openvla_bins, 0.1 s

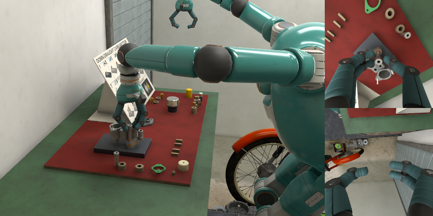R 106 -407 1779, -3 92 39, -98 -10 16, 42, tips 0 -30 129, 12 29 130, -12 29 130. L -104 57 1132, -2 92 39, -84 19 -51, 20, tips 0 19 145, 12 -18 147, -12 -18 147. Base. Camera 610, 2 -92 -39

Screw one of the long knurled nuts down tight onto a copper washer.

128 128 128 128 128 128 85 128 128 128 128 128 128 128 128 128 129 127 129 130 88 111 42 128 128 128 128 128 128 128 128 128 128 128 128
